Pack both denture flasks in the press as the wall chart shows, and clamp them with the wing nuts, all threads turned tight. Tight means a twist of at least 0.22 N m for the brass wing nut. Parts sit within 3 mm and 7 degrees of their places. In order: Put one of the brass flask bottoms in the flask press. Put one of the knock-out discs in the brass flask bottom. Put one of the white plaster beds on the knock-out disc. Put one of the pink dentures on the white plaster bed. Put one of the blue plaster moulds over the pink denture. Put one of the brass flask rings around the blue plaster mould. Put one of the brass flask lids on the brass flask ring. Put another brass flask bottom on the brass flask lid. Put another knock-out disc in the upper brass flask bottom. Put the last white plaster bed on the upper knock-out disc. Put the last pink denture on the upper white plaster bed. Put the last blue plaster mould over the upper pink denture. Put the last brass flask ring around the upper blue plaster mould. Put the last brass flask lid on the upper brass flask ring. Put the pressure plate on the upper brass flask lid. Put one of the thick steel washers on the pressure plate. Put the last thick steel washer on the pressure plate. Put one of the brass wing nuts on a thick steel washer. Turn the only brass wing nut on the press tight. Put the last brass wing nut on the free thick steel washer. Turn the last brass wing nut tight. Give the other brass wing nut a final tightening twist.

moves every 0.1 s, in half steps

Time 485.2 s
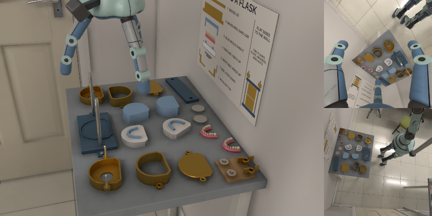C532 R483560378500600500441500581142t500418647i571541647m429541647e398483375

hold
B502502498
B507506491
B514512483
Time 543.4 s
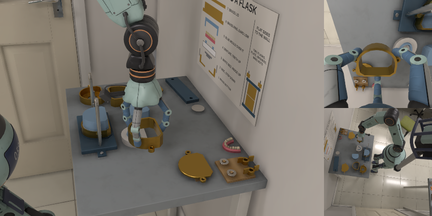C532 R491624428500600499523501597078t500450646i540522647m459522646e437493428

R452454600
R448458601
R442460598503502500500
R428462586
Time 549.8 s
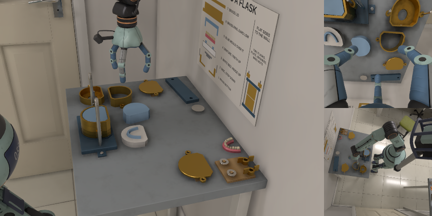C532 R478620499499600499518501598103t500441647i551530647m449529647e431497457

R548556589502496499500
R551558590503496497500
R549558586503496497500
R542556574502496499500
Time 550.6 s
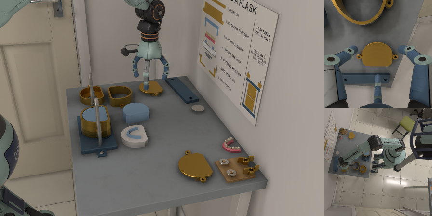C532 R493641526499600500514501599103t500441647i551530647m449529647e445525477

R500504500
hold
hold
hold
R502510499t500506500i497498500m504498500
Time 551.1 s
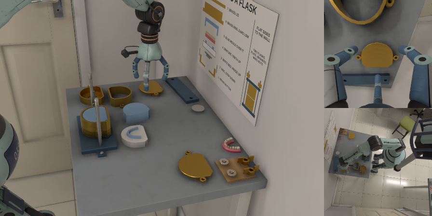C532 R493641526499600500514500599103t500441647i551530647m449529647e445525477

R502522496500500497500
R503530497i497498500m504498500
R502528499i496498500m504498500
R500522500m504498500
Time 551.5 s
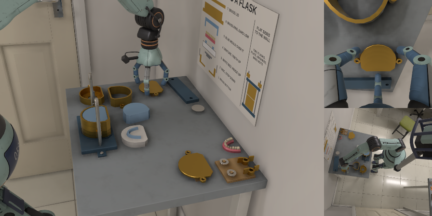C532 R494647525501600500514500599093t500446647i548528647m453527647e446528478

R500510500t500496500i496498500m504498500
Ri496498500m504497500
Ri496498500m504497500
Ri496498500m504497500
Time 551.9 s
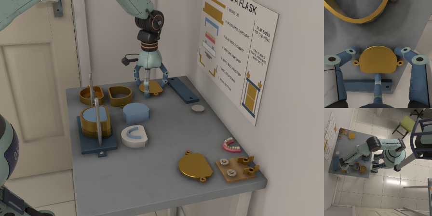C532 R494648525501600500514500599088t500443647i543525647m458524647e447528478

Ri496498500m504498500
Rt500504500i498499499m503499499
Rt500509500i491495499m509495499
Rt500515499i484491497m516491497
Rt500516498i479489495m521489495
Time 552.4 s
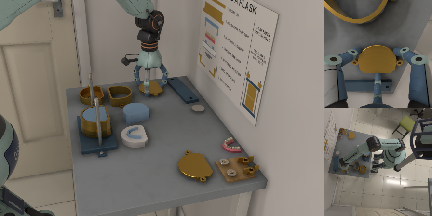C532 R494648525501600500514500599080t500449647i542523647m460522647e447528478

hold
R500500500i480490496
R500496500
R499478498
R499454496
R495426481500502500500
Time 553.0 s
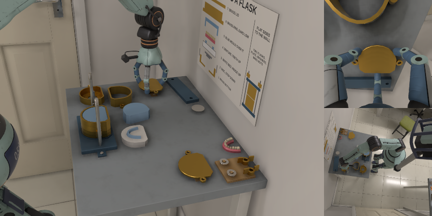C532 R493643525501600500514500599079t500450646i541522646m460522646e445525477

R490410465
R484408441500502500500
R479422422498504501500
R473434406498504501500
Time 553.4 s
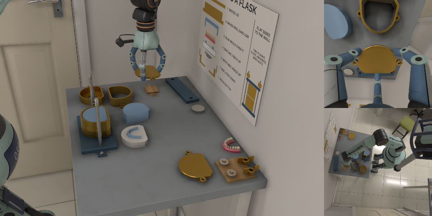C532 R490625513501600500516500599079t500450646i541522646m460522646e439508466

R470448399498504501500
R469456394498504501500
R469464391498504501500
R465468389498504501500
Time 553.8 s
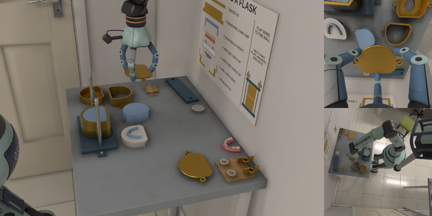C532 R484616491501600500519499598079t500450646i541522646m460522646e431494452

R461470390498506501500t500512499i480491496
R455470393
R448474400498504501500
R431480414
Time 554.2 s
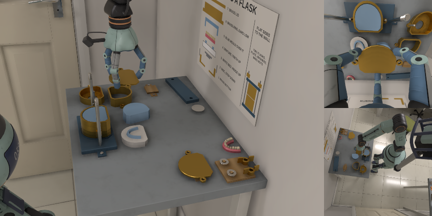C532 R474609468500600501522499598079t500450646i541523646m460522646e419485439

R417494428498502501500
R420532454
R433568474
R461580490
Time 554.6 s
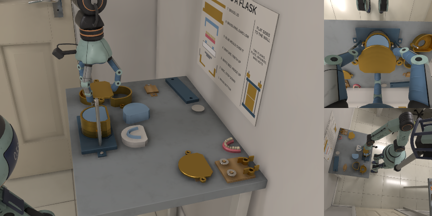C532 R457616457500600500523499597079t500450646i541523646m460522646e413482434

R483576495
R493556498
R497532500
R500512500i479492496m521491495
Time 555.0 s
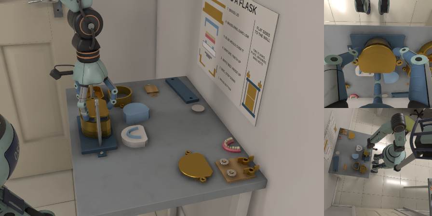C532 R455629456500600500523500597079t500450646i541523646m460522646e423487439

hold
hold
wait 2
R500500500
R500506500
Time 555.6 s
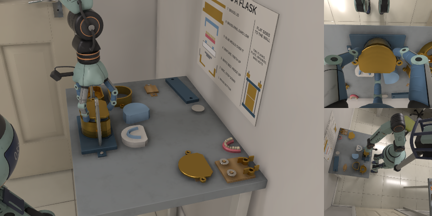C532 R455629456500600500523500597079t500450646i541523646m460522646e424487440

R500508500
R500506500
R500504500
R500504500
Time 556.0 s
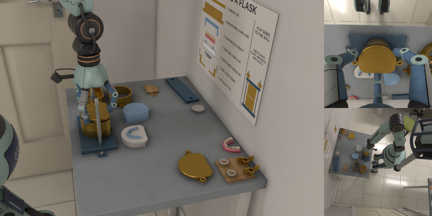C532 R455631456500600500523500597079t500450646i541523646m460522646e425488441

R500506500
R500508500
R500508500
hold
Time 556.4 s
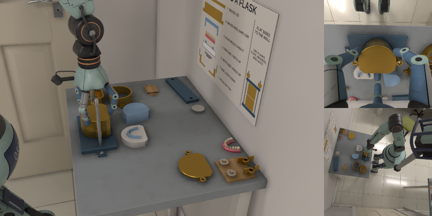C532 R455633456500600500523500597079t500450646i541523646m460522646e427489441

hold
R500498500
hold
R500500500
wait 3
R500502500t500506500i489496499m511496499
R500504500t500499500i500500501m500500501
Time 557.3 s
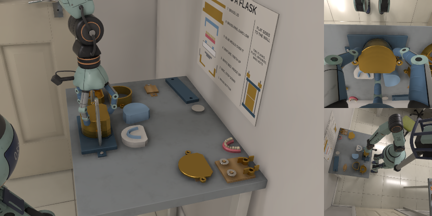C532 R455633456500600500523500597080t500449647i542524647m460522647e427489441

R500502500t500498500i502501500m498501500
R500496500t500496500i503502500m497502500
R500478500t500490500i509506500m489506500
R499458506500504500500t500484500i515509500m483510500
R493444529500518500500t500489500m487509500
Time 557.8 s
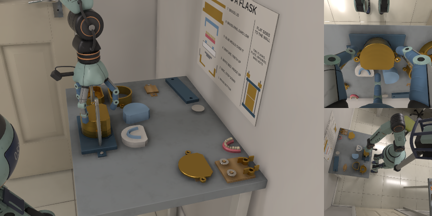C532 R455628457500600500524500597102t500439647i550529647m449528647e422486439

R487442557500532500500i507504499m493505499
R484466585500546500500
R480494603501558502500
R479514612501564502500
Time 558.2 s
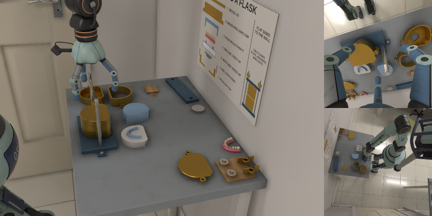C532 R451620474500600499555500584116t500434647i557533646m443533647e416484443

R478526610501564502500
R477532608503562500500
R478534607503560500500
R481536592503554500500
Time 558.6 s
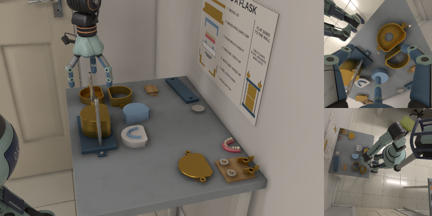C532 R447626497500600499587500550116t500434647i557533646m443533646e420491458

R486536572503542500500
R493530542503524500500
R497524518501510502500
R498514504
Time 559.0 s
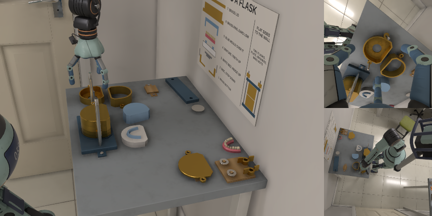C532 R445633508500600499595500530116t500434647i557533646m443533646e422497467

hold
R499500498502500499500
hold
hold
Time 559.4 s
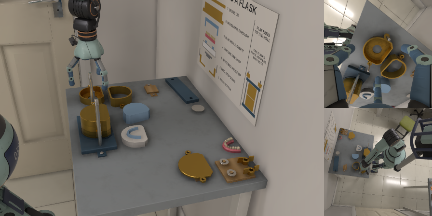C532 R444633508500600500595500530116t500434647i557533646m443533646e422497467

hold
R503522500t500506500i495497500m505497500
R503542500
R501554502498500501500i495497500m505497500
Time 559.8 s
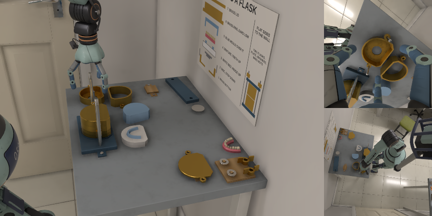C532 R445638508500600500595500530108t500438647i554531646m446531646e424499469

R500554500i495497500m505497500
R499540498i495497500m505497500
R500522500t500501500i495497500m505497500
R500510500t500503500i495497500m505497500
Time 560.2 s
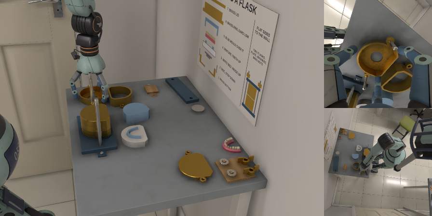C532 R445646508500600499595501530099t500440647i549528646m451528646e428505474

Rt500504500i499500500m501500500
Rt500504500
Rt500504500
Rt500501500
Rt500506500i489493500m511493500
Rt500515499i479487498m521487498
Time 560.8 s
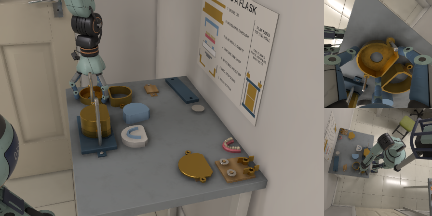C532 R445647508500600500595500530093t500444647i547527646m453527647e428505475

Rt500522498i471483495m529483495
R500496500m527484495
R500478500
R502454499i473484495
R503426495i474484495
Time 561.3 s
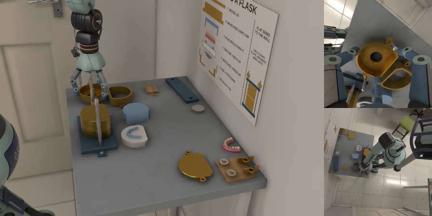C532 R445642508500600500595500530092t500445647i546527647m454527647e426502472

R505402491
R512390483
R520392474
R529400459500502500500
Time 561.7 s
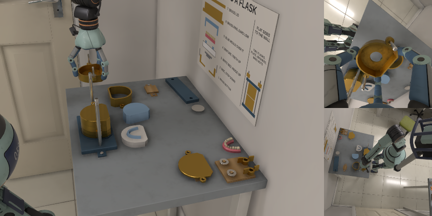C532 R447620504500600500595500530092t500445647i546527647m454527647e418490458

R539410446
R552430430
R560452418500502500500
R562474412
